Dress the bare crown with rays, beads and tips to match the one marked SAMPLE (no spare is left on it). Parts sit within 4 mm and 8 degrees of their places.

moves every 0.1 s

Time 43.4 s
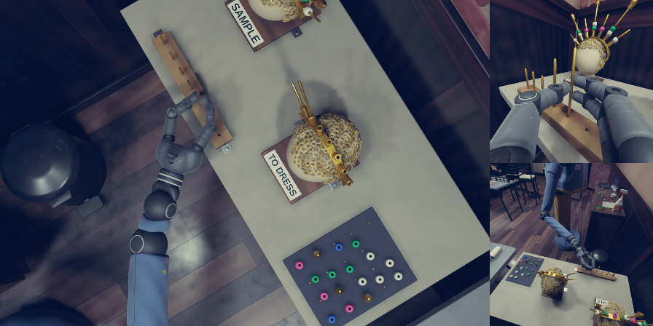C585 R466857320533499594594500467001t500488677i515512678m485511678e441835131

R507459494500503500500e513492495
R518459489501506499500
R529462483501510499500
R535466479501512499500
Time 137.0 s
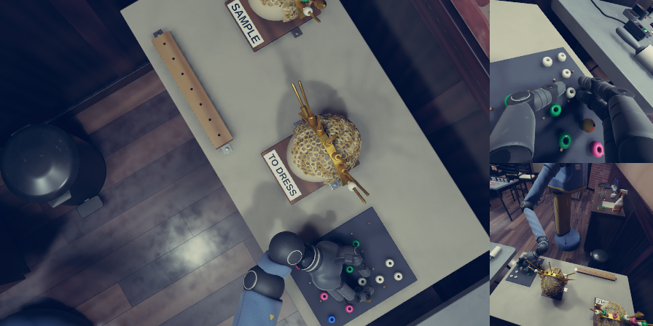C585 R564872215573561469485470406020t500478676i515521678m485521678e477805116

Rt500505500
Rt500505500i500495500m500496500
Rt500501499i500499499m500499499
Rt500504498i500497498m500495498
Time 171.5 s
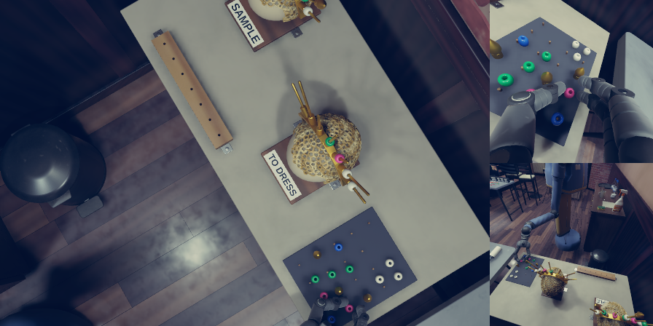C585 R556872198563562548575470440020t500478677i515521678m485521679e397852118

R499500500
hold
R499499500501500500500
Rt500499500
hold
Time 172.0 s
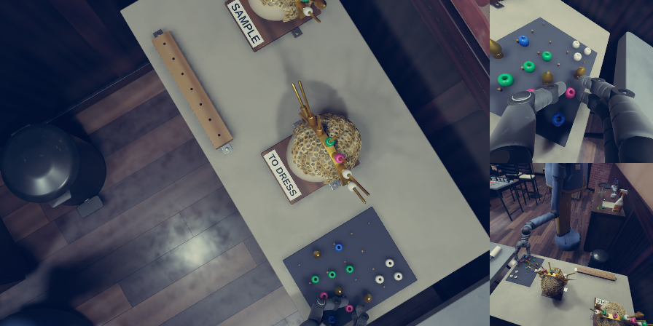C585 R556872198563561548575471440020t500479677i515521678m485521679e397852118

Rt500504500i500496500m500495500
Rt500505500i500495500m500494499
Ri500495500
Rt500502499i500499499m500498499
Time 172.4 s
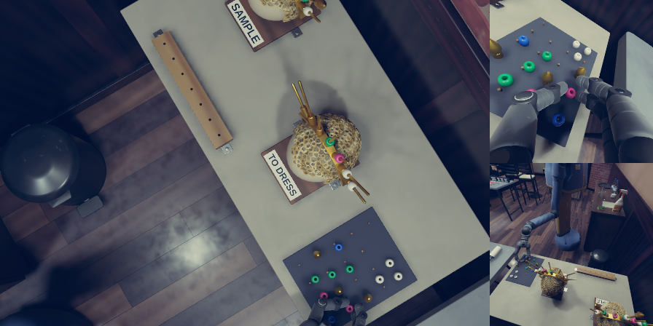C585 R556872198563561548575471440013t500482677i515517678m485518678e397852118

Rt500505497i500497498m500495498
Rt500509496i500495498m500491497
R499495499t500510496i500494498
R499484499m500490497
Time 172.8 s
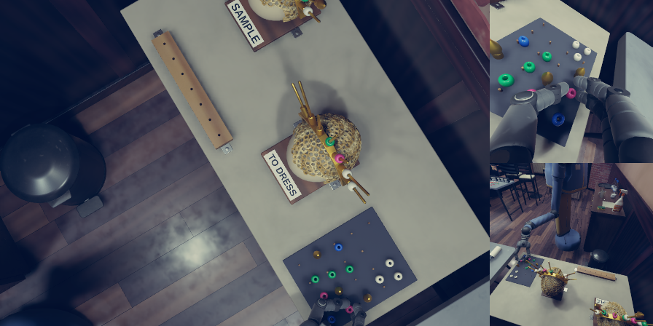C585 R556871198563561548575471440008t500484675i515512676m485518678e397852118

R498470502t500509497i500496499m500489496
R494461513499501499500m500488496
R489458525497502498500
R484461536496503497500e505499505
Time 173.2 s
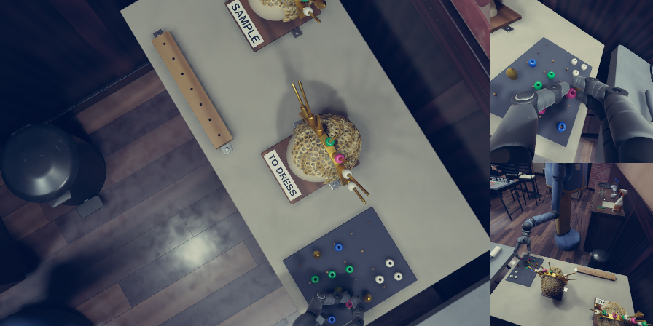C585 R553856205565561545573468440006t500485676i515509675m485518678e398851122

R481466541496503497500t500507497i500501500m500489496e509498497
R480470544497503497500t500506498m500490497e517497491
R480470544497503497500i500502501e528493485
R479470545496503497500t500505498e541489482
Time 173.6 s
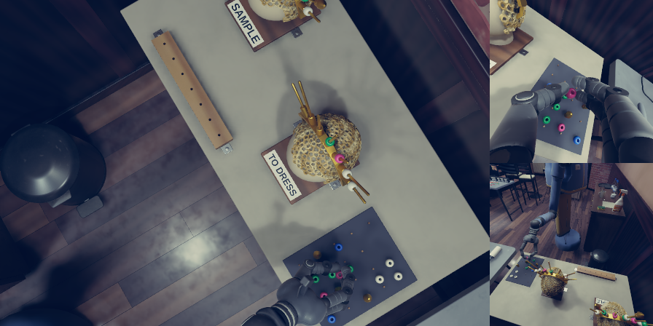C585 R546845221568561540569463438007t500485676i515510675m485518678e405850118

R479471543496503497500e553483482
R481473540497502497500m500491497e555481490
R483474536497502497500t500505498i500501500m500492497e555477498
R484476533497502498500e558473502
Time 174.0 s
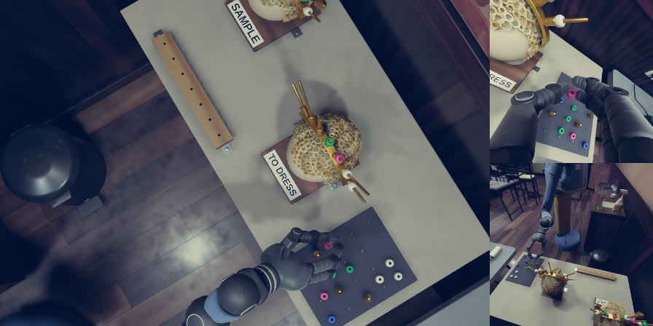C585 R537833240572560534565456438007t500484676i515511676m485518678e427842112

R485477531498502498500
R487478530498502498500m500491497
R486478530497502499500
R486477530497502499500t500506498
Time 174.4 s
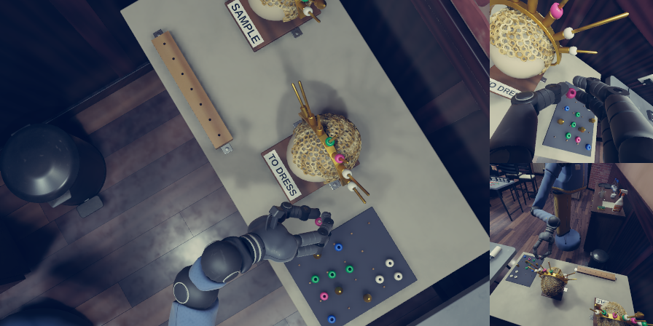C585 R532826252575559530562452438008t500484676i515511676m485518678e456825113

R486478530497502499500
R485476531498502499500
R484475533497502499500
R483474534497502499500e529462538
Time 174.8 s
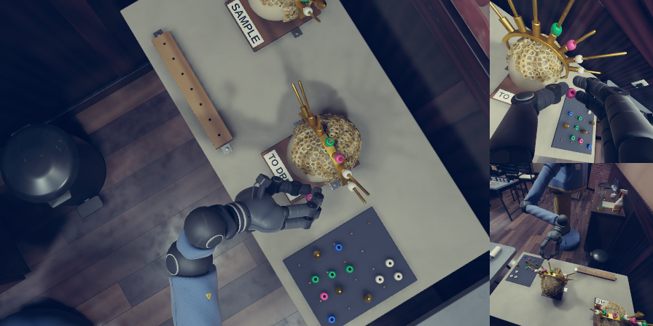C585 R526818265578558525558448438008t500484676i515511676m485518678e480801125

R482473537497502499500e519469540
R480472540497502499500e508480542
R480470542497502499500e499491544
R478470542497501499500e492500544
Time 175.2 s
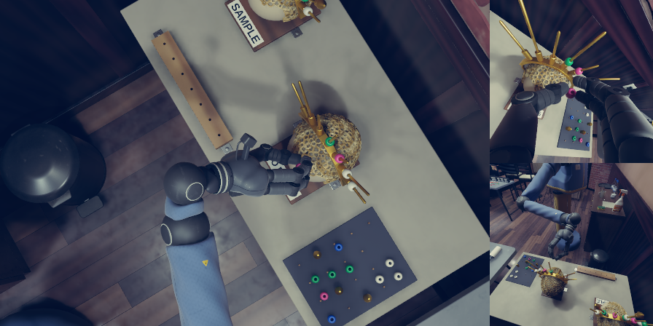C585 R520807280581556518553442438008t500484676i515511676m485518678e490784141

R479472541497501500500e487505544
R480473539498501500500e484507544
R482476535498501499500e483507540
R485481526e486506531
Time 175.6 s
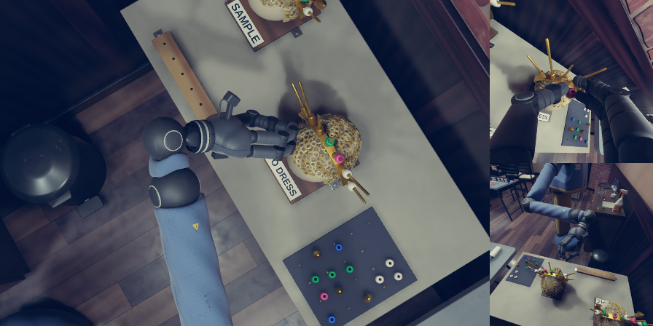C585 R513798295583554513550438439008t500484676i515511676m485518678e486782159

R490486516499500500500
R495493507
hold
R500497499501499500500
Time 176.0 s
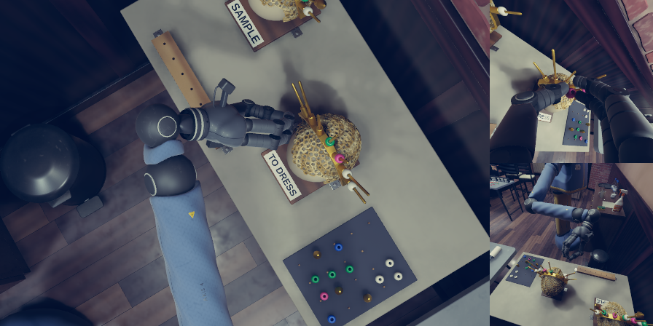C585 R512796298583555513550438440008t500484676i515511676m485518678e485782164

hold
hold
R498498499
hold
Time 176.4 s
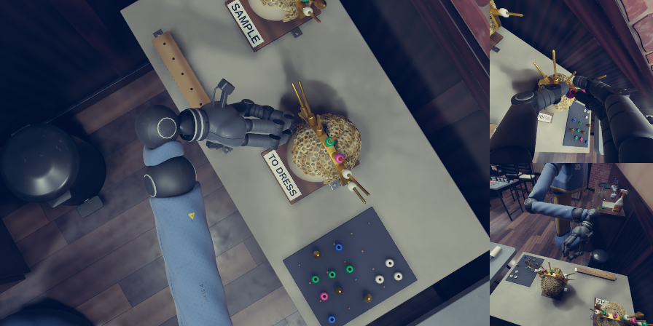C585 R511796299583555514551439440008t500484676i515511676m485518678e485782164

hold
hold
R510498503
R522498508
R530498512
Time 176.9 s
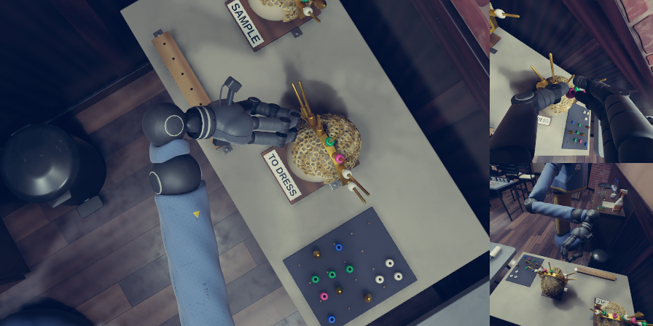C585 R516796300583555514551439440008t500484676i515511676m485518678e484782165

R530499512500500500500
R526499510
R519498507500500500500
R511499503
